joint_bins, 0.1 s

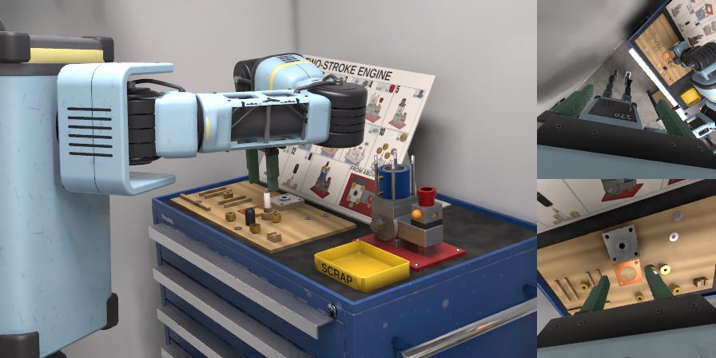R joints 91 48 -81 100 -95 94 -91, 469 -254 68, 0 0 -100, -59 -80 0, 61. L joints 162 -2 -117 58 -25 105 -126, 361 -10 478, 0 0 -100, 0 -100 0, 110. Torso joints 508. Base. Camera -997 -889 558, 88 37 -29, 37 -93 -6

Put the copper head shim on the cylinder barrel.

127 128 128 128 127 127 128 142 128 128 128 128 128 128 128 255 128 128 128 128
